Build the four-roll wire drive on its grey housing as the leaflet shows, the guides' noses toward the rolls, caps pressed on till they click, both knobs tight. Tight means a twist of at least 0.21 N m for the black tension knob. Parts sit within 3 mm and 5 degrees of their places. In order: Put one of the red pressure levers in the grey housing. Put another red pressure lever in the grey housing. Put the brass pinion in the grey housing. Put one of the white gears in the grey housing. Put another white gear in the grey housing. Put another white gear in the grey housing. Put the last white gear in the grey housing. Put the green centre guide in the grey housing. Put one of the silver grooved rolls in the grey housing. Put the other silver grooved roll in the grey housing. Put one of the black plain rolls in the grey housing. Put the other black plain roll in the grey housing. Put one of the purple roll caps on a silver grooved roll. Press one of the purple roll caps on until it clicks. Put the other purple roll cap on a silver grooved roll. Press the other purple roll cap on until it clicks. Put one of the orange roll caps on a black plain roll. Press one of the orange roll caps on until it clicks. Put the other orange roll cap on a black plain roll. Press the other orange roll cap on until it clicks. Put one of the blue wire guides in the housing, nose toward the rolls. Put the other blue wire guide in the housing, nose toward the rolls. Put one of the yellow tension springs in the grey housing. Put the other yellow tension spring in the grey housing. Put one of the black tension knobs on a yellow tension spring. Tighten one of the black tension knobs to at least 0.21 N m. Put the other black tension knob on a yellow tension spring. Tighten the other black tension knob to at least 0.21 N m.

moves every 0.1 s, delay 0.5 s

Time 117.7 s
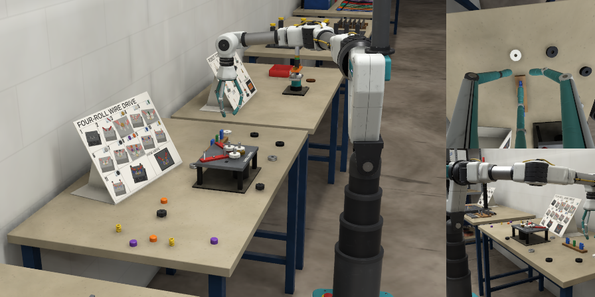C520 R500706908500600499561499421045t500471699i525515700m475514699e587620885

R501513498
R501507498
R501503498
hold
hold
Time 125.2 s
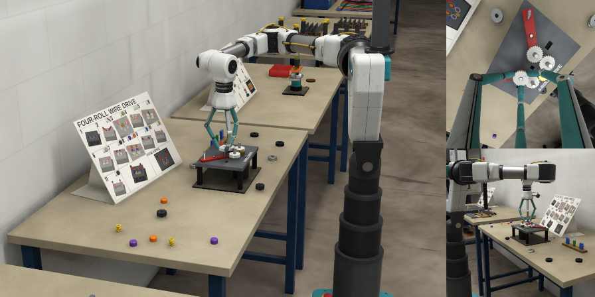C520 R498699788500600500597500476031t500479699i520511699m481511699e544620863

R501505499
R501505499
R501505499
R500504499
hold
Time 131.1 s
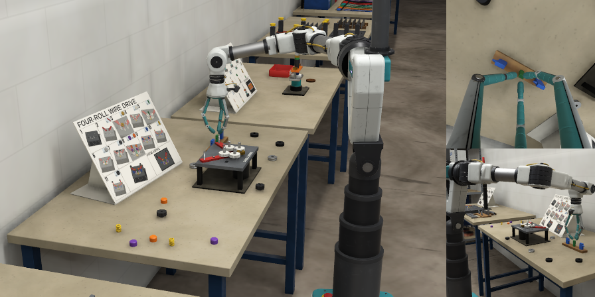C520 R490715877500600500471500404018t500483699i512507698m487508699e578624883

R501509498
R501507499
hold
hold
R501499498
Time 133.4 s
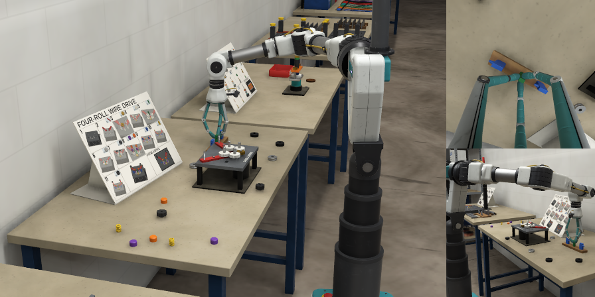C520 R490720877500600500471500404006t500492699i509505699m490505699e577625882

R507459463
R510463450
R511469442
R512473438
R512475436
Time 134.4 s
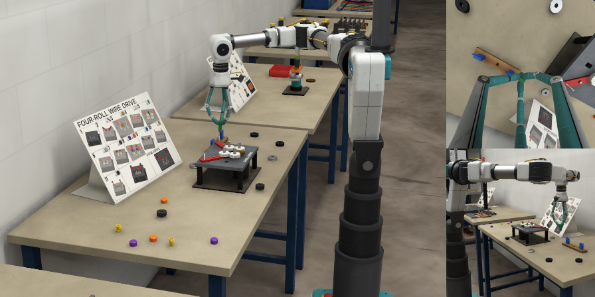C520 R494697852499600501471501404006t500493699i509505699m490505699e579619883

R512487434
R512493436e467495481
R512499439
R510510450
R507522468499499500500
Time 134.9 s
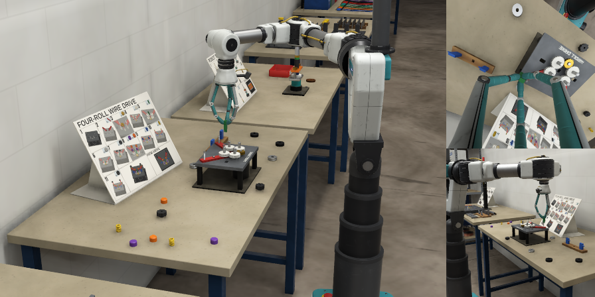C520 R500687823499600501471501404006t500493699i509505699m490505699e570615879

R504528485
R502525495
R502519498
R501512499
R501506499t500507497i486494494
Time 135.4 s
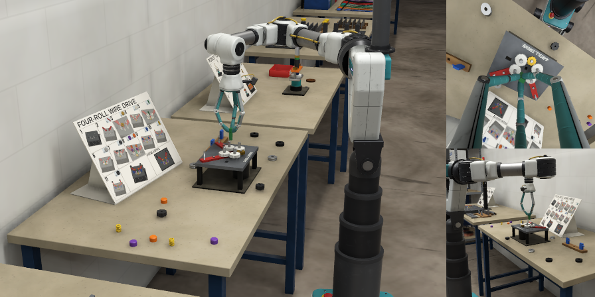C520 R504687797500600501471501404006t500493699i509505699m491506699e554614870

R501502499
hold
hold
hold
hold
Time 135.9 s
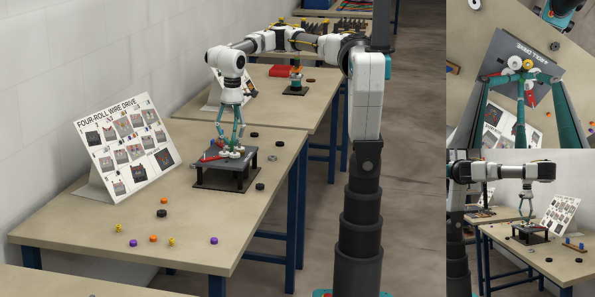C520 R505697794500600500472500404006t500493699i509505699m491506699e552618869

R501500499499500500500
R501501500497501501500
R501502501496501501500
R502503501
R502505500
R501506499t500506498i486495494
R501506498
R501505499
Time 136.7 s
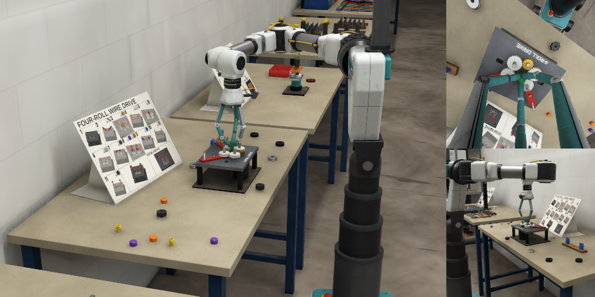C520 R505698794499600499471498404006t500493698i509505699m491506699e553619870

R501504499
hold
hold
R500501499t500504499i489496497m510496497
Rt500501500i496499499m503499499
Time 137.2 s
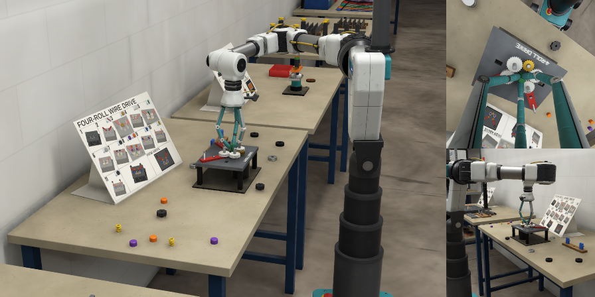C520 R505701795499600496471496404006t500493698i508505699m491506699e555621871

Rt500499500i501500500m499500500
Rt500499500i501501500m499501500
R501500499t500498500i501501500m499501500
Rt500497500i501501500m498501500
R502497498t500493500i505503500m495503500
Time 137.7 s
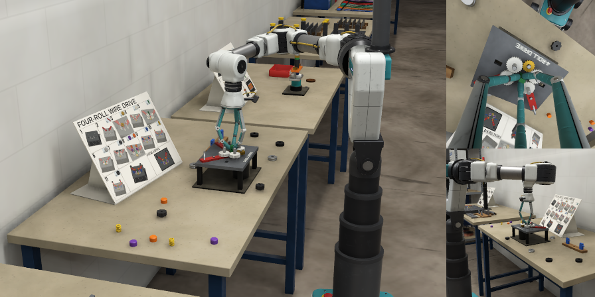C520 R505701795499600496471496404006t500493698i509505699m491506699e555621871

R501495498t500487500i510506500m490506500
R501490499t500484501i513507501m488507501
R501483500m492504501
R504472502500497500500i504502500e507487506
R508464506501493500500
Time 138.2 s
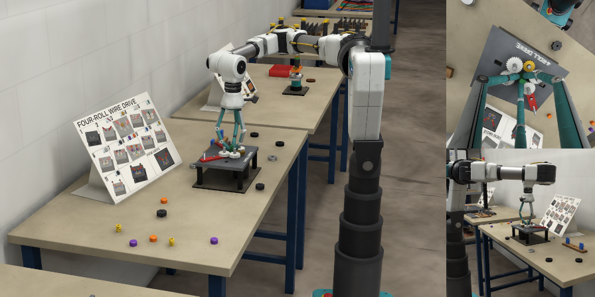C520 R505702795499600496471496404011t500490699i511507699m488507699e555621871

R518464517501487500500
R527470529501482500500
R536485539501480500500
R540501544501479499500
R540514544502479499500
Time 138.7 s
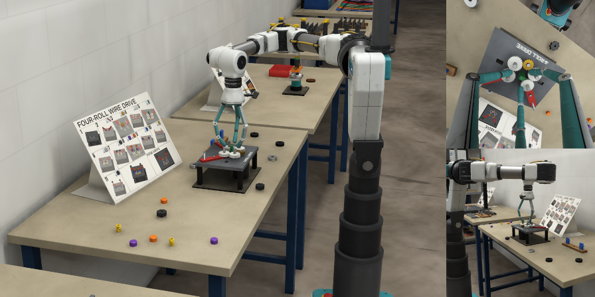C520 R505696795499600496472496404044t500472700i525514700m476514700e555619871

R539521543502479499500
R538525541502479500500
R537528540501479500500
R535534537501479500500
R531539534502480500500
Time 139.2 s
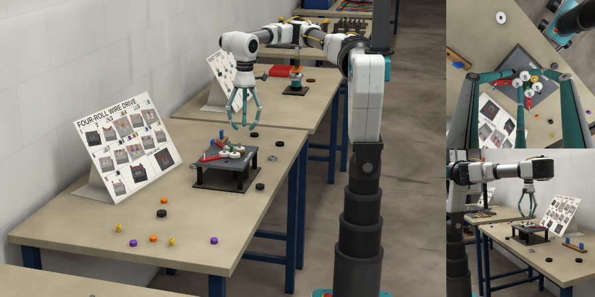C520 R517687809499600497497497400044t500472700i525514699m475514700e572616881

R527542529502481500500
R522542524502482500500
R516539517501484500500
R511535510501488500500
R506528504500493501500
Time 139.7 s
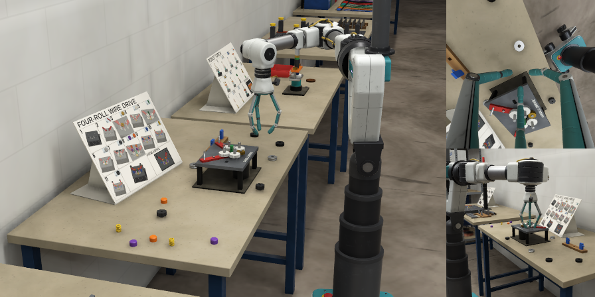C520 R534699828500600498530498405044t500472700i525514699m475514700e600620887

R503522501
R501514500
R500508499
hold
R501501499
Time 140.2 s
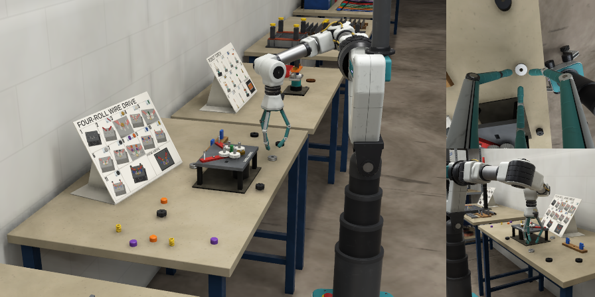C520 R543718839500600500554500416044t500472700i525514699m475514700e612621888

hold
hold
hold
R501502499
R502504499
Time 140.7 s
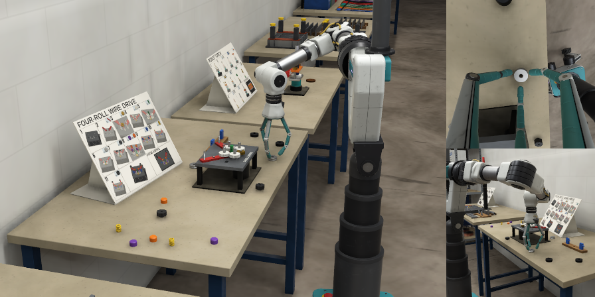C520 R543725839499600500556500417044t500472700i525514699m475514700e612621888

R502507499
R501508499
R501506499
R501504499
hold
hold
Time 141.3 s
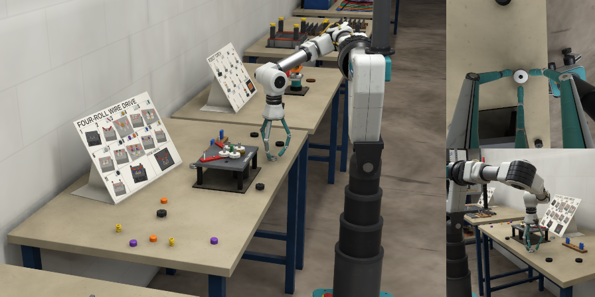C520 R544726839499600500556500417044t500472700i525514699m475514700e611622888

hold
Rt500503500i498499500m503498500
Rt500505500i496498500m505497500
Rt500505500i496498500m505497500
Rt500505500i496498500m505497500
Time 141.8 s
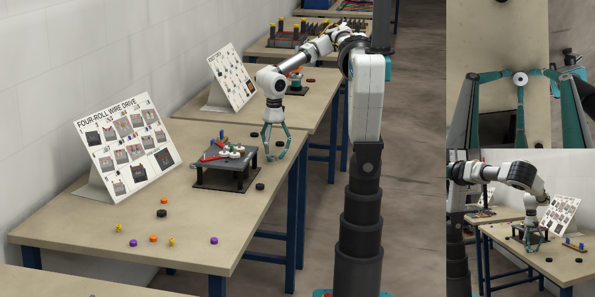C520 R544729839499600500556500417044t500472700i525514699m475514700e611622888

Rt500505500i496498500m501500500
Rt500500499i496498500
Rt500504499i496497499m506496498
Rt500508498i492494497m512493496
R500498498t500509498i491494497m512493496
R500492497
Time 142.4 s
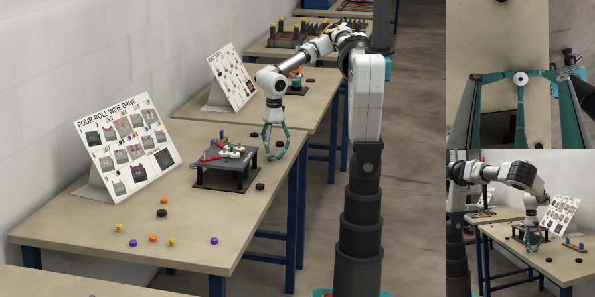C520 R544729839499600500556500417033t500478700i520512700m480511700e611622888

R498484495501499500500i491495497
R494473490501498500500
R489464484500497500500
R483455477500496500500t500509497i489494496m512492496
R478451471500496499500t500510497i488493496m513491496e471496500
R473452465500495500500t500511497i487492495m515490495e459494497
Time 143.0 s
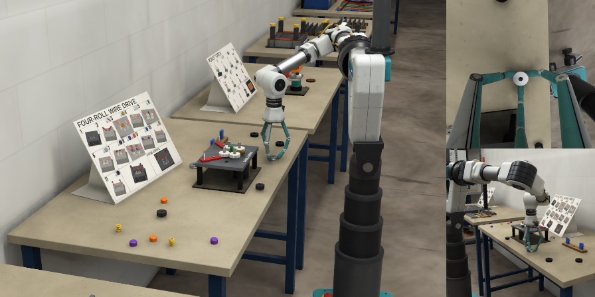C520 R544727839499600500556500417031t500478699i519511700m481511700e611622888

R470456461500495500500e451493494
R467463457500495500500m515491495e442493489
R465469455500496500500
R465474455500496500500
R467478457500496500500
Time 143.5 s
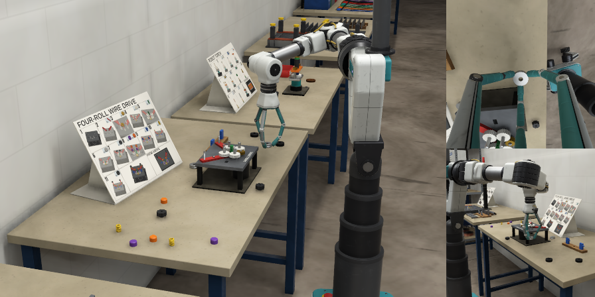C520 R537710831500600500561500420030t500479699i519511699m481511700e604621888

R471483461500496500500
R476490467500497500500
R483498476
R489504484
R495506492
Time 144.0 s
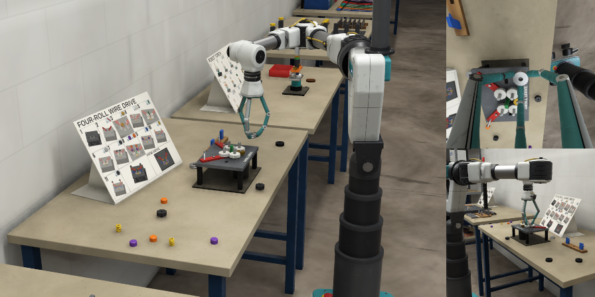C520 R521695812500600500566500425030t500479699i519511699m481511700e577618882

R498506496
hold
R501501499
hold
hold
